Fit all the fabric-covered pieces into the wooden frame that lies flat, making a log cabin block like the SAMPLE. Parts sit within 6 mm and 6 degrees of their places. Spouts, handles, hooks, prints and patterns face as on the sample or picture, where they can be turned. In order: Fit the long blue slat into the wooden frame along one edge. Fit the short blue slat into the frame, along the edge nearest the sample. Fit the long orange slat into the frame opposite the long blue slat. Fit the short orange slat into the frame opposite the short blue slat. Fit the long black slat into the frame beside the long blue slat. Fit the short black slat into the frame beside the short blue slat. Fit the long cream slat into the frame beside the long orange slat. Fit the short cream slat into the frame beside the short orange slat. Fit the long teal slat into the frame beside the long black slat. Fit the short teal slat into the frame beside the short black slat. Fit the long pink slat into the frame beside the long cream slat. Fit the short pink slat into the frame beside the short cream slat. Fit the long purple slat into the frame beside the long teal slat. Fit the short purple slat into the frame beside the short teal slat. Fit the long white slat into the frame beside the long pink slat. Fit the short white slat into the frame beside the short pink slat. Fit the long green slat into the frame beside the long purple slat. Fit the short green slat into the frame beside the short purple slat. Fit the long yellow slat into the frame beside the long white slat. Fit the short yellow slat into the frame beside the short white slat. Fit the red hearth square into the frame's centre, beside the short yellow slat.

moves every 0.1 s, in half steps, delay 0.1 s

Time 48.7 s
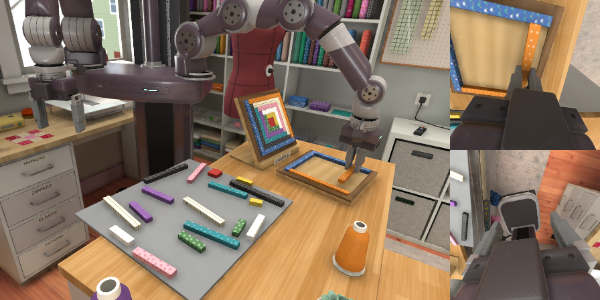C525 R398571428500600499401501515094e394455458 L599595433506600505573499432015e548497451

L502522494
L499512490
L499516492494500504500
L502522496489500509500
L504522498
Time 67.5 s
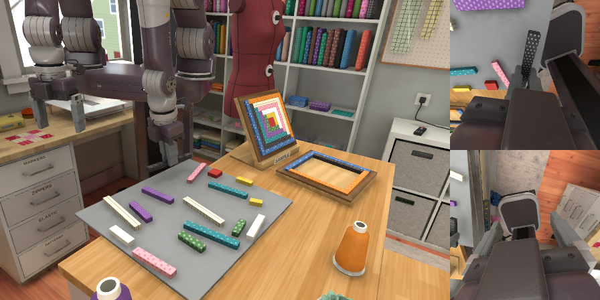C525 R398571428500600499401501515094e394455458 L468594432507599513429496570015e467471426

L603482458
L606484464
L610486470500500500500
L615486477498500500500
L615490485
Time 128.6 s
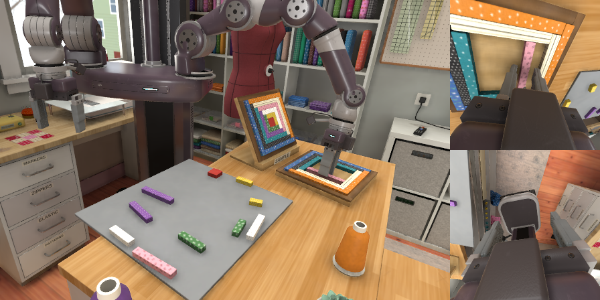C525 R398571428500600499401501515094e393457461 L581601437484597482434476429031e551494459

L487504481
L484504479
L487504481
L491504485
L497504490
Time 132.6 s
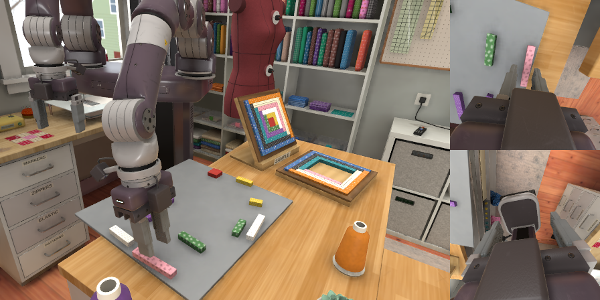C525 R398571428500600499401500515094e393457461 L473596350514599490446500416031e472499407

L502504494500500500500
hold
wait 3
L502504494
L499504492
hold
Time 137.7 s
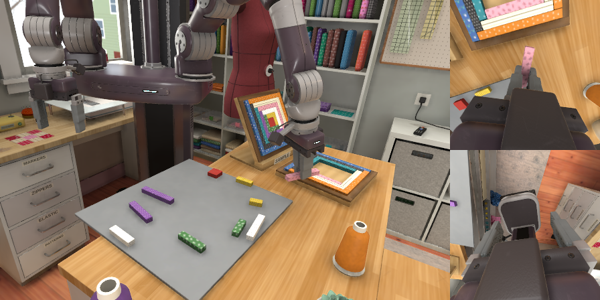C525 R398571428500600499401501515094e393458462 L558589414518598511541503409015e524478434

L591514561504472494500
L591516559502472494500
L589518560501472492500
L587518558501472492500
L572516547501478492500
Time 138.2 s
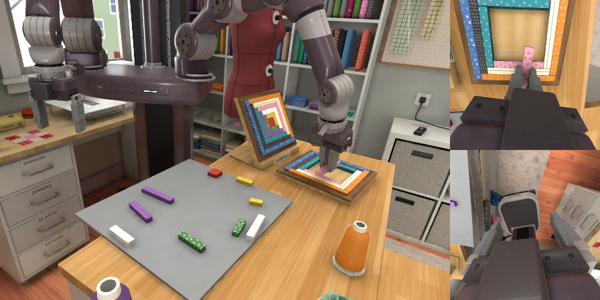C525 R398571428500600499401501515094e393458462 L581592431519597517564501423015e537485443

L555514534502484494500
L531510516
hold
hold
hold
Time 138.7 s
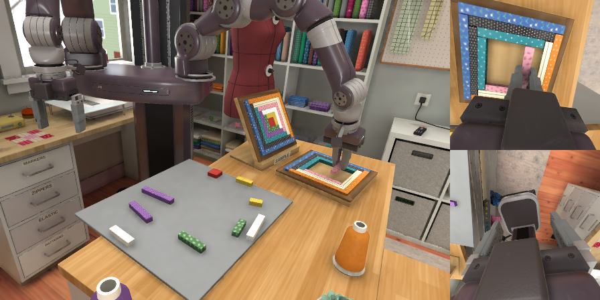C525 R398571428500600499401501515094e393458462 L592594439520596520573499431015e543489447

L506506498
L510512497500498500500
L508522497
L504528498
L500522494
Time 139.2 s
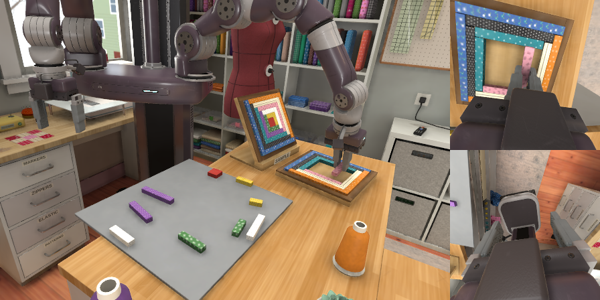C525 R398571428500600499401501515094e393458462 L593596439520596520573499432015e544491447

L499512492500500502500
L502516494491500509500
L504522498483500515500
L504522500487500511500
L504514498496500504516
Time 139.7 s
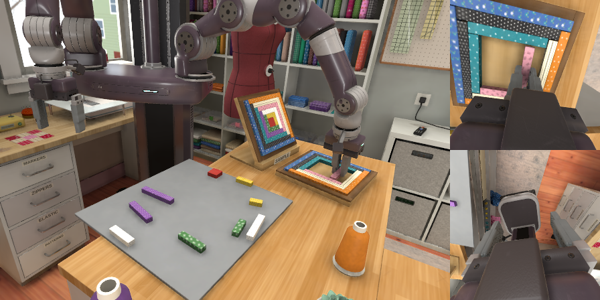C525 R398571428500600499401501515094e393458462 L592601438514598514573499432015e546494449

L504508498
hold
hold
L502504498498500500500
L502502498488502499500
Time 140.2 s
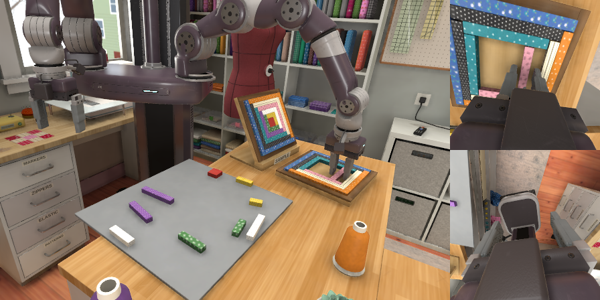C525 R398571428500600499401501515094e393458462 L593602439512598513573500432031e547496449

L502498498480502495500
L502498498475502494500
L502498496473502494500
L502500496473502494500
L504502496475502494500
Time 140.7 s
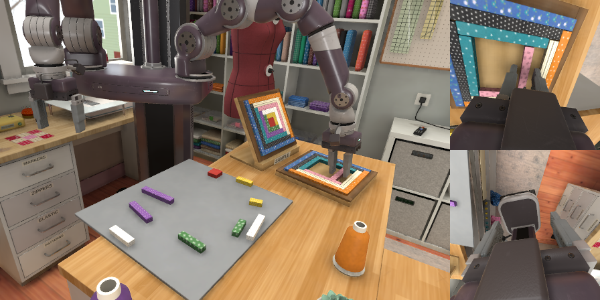C525 R398571428500600499401501515094e393458462 L592601438516598495572484432031e547491455

L510502493484500497500
L513502489
L517504483
L521504480
L522502478
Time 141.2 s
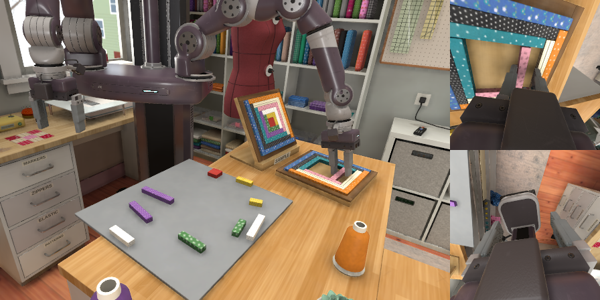C525 R398571428500600499401501515094e393458462 L594601437519597483571474434031e548490458

L521502480
L515504485
L511504489
hold
hold
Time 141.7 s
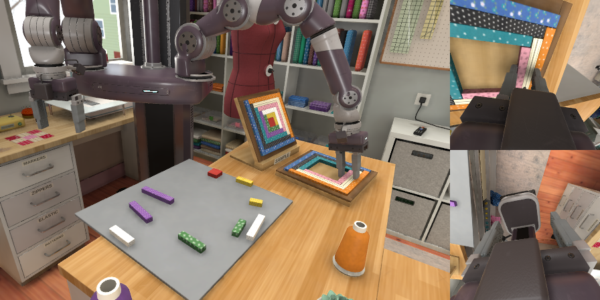C525 R398571428500600499401501515094e393458462 L598600434519597483571474434031e549493457

L498500500
L492494505
L490478505
L490466499502502500500
L479470492504506500500
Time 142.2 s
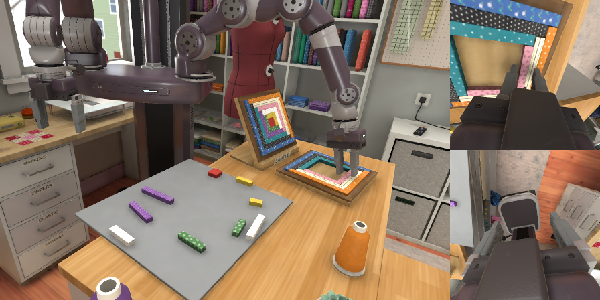C525 R398571428500600499401500515094e393458462 L596598435519597483571474434031e548489458

L465484487506512500500
L438488481510520499500
L414488476514526499500
L402486473514528499500
L398488472510530501500
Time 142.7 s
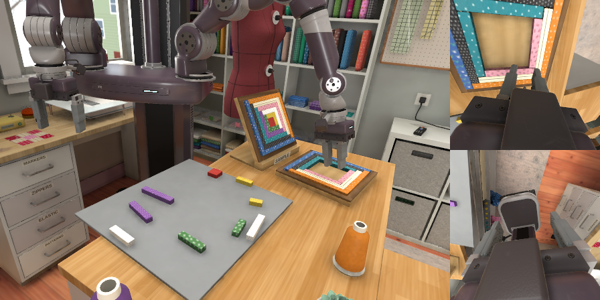C525 R398571428500600499401500515094e393458462 L582591432519597487560478423031e540479454

L398492472506532502500
Re494488525 L400496471506530504500e451452486
L397496470506530506500
L395496468504532506500
L395498468504532506500
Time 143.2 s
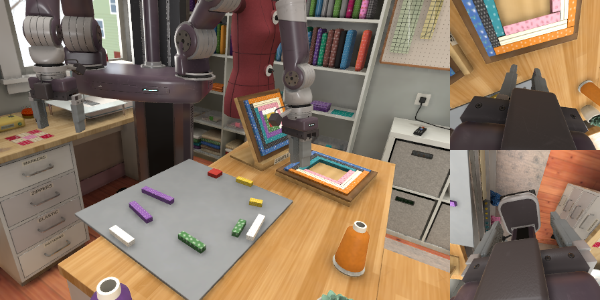C525 R398571428500600499401500515094e393458462 L555588425514598488537484408031e527470446

L397500470506530506500
L395502470506530506500
L397502468506530506500
L397504470506532504500
L397506470506532504500
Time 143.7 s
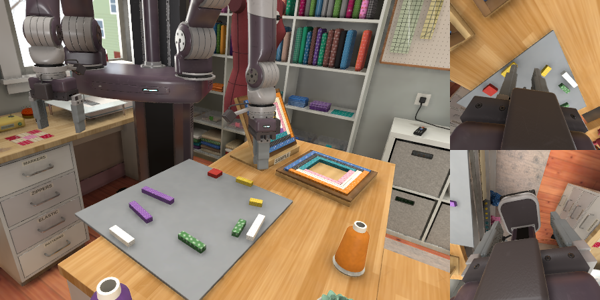C525 R398571428500600499401500515094e393458462 L527588419507599489509489401031e513467438

L397508468508530503500
L395508466508530503500
L395510466508530501500e415492490
Re494486521 L397514468506530502500e412496499
L395518470504530500500e412500497
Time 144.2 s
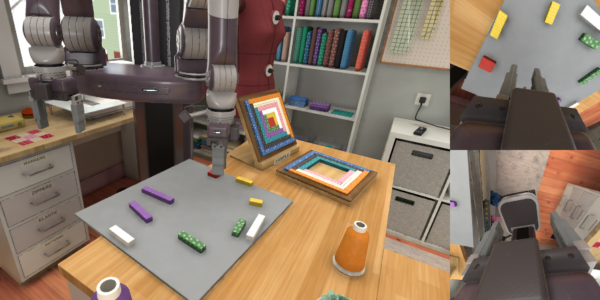C525 R398571428500600499401500515094e393458463 L499590413502600494481495402031e495467428

L396520474504530502500
L396524474506532502500
L402526473504530502500
L420522478502524502500
L443516484502518504500
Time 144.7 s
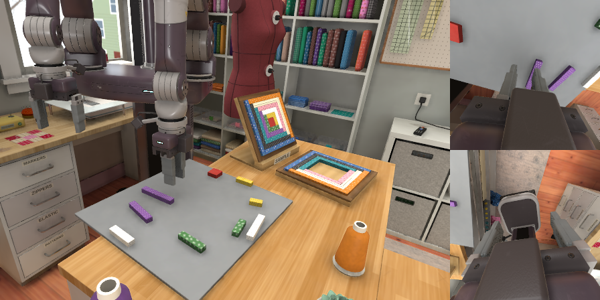C525 R398571428500600499401500515094e393458462 L471594406502600498454500411031e473473423

L469512490
L489508493500504502500
hold
hold
L502518496500498502500
